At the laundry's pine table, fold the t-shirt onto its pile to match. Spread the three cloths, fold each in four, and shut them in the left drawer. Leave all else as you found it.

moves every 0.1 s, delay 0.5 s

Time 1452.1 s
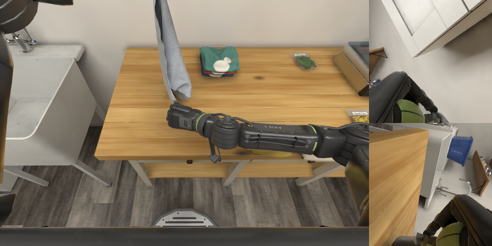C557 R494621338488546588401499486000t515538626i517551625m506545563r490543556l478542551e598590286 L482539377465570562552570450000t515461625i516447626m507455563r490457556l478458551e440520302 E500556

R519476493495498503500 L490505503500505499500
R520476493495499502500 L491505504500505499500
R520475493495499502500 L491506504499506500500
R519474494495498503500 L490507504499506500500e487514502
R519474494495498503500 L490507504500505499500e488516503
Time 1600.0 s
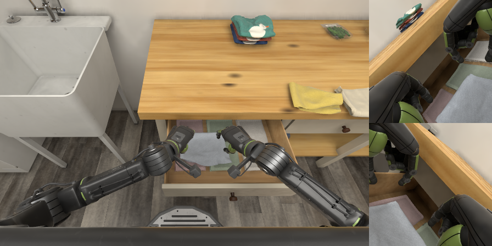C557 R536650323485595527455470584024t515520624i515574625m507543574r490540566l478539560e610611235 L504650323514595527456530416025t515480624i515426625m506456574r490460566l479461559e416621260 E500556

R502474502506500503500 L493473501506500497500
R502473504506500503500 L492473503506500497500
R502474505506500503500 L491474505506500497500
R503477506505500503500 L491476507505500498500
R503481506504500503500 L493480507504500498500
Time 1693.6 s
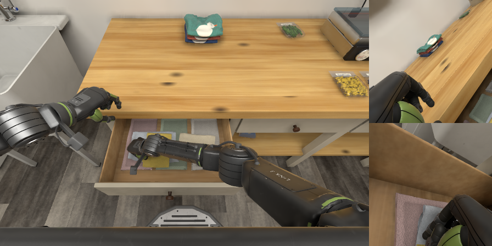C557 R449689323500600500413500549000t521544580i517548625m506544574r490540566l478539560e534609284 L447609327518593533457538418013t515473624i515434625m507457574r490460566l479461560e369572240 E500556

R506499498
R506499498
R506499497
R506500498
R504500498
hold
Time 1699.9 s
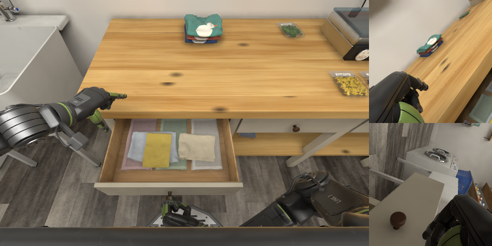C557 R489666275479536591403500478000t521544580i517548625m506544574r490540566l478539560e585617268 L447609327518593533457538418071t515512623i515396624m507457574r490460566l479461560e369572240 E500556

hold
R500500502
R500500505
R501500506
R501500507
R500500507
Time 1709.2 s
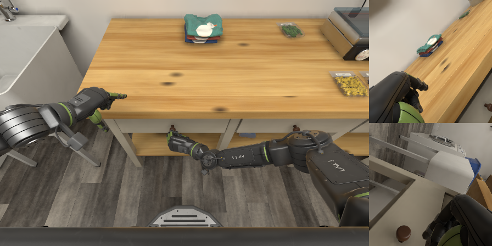C557 R489670341480535591402500479000t521544580i517548625m506544574r490540566l478539560e579602289 L447609327518593533457538418071t515512623i515396624m507457574r490460566l479461560e369572240 E500556

R528491476492514500500
R528491479492514501500e517496492
R528491482492514503500e517495493
R528490485493514506500e518495490
R528490486493515508500
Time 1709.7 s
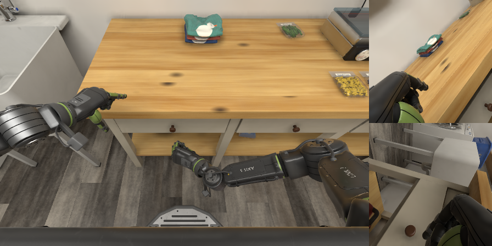C557 R498668325499548588400498500000t521544580i517548625m506544574r490540566l478539560e588603284 L447609327518593533457538418071t515512623i515396624m507457574r490460566l479461560e369572240 E500556

R529490487493515509500
R530490487493515509500
R531489489493515509500
R531488491493514510500
R528489492494513509500e520484488
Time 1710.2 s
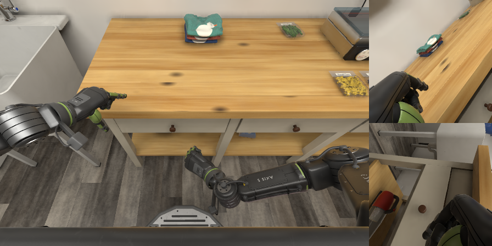C557 R514663315518561577403496526000t521544580i517548625m506544574r490540566l478539560e598601278 L447609327518593533457538418071t515512623i515396624m507457574r490460566l479461560e369572240 E500556

R524490494495511507500
R518493497496508504500
R513496498498506503500
R506498499
hold
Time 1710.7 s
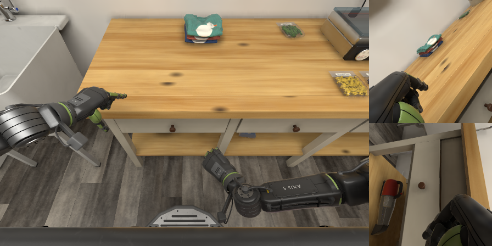C557 R530657308525575561416486552000t521544580i517548625m506544574r490540566l478539560e611597268 L447609327518593533457538418071t515512623i515396624m507457574r490460566l479461560e369572240 E500556

hold
hold
hold
hold
R500501499
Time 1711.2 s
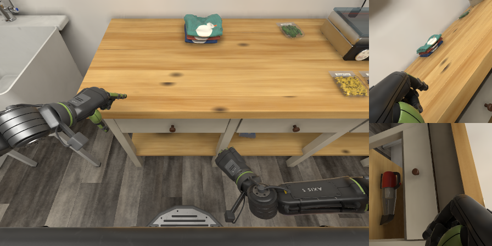C557 R539654307526581553425482564000t521544580i517548625m506544574r490540566l478539560e616592263 L447609327518593533457538418071t515512623i515396624m507457574r490460566l479461560e369572240 E500556

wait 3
Rt500500502i500503501
Rt499498518i499517504m500500511r500499505l500500501
Rt497481538i500532504m499509532r499501524l501498514
Rt495458540i502548499m498538546r498527550l499510538
Rt495449523i504536497m498559536r498555548l495543545
Ri504526495m499550516r498562526l494565525
Rt499482497m500524501r500534505l497549504
Rm500509499r500516498l499524493
Rr500507498l500508496
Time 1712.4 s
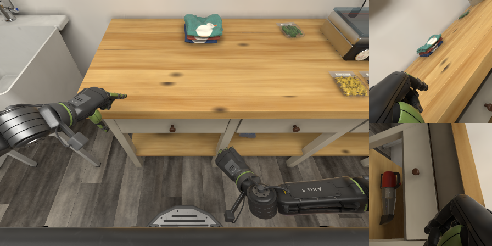C557 R539654307527580553425483564000t520541601i516565628m506544590r490538576l478537564e616592263 L447609327518593533457538418071t515512623i515396624m507457574r490460566l479461560e369572240 E500556

hold
hold
Rr500501500
hold
hold
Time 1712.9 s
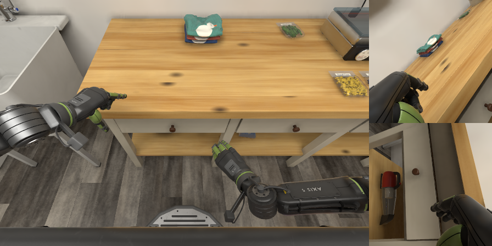C557 R539654307527580553425483564096t515489623i521606624m504604625r488601623l473600605e616592263 L447609327518593533457538418071t515512623i515396624m507457574r490460566l479461560e369572240 E500556

hold
hold
hold
hold
hold
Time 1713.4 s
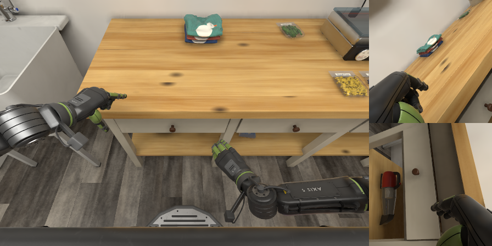C557 R539654307527580553425483564096t515488623i521606624m504606625r488607621l472604602e616592263 L447609327518593533457538418071t515512623i515396624m507457574r490460566l479461560e369572240 E500556

hold
hold
hold
hold
hold
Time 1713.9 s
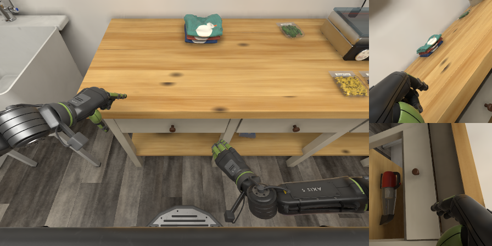C557 R539654307527580553425483564096t515488623i521606624m504606625r488607621l472604602e616592263 L447609327518593533457538418071t515512623i515396624m507457574r490460566l479461560e369572240 E500556

done
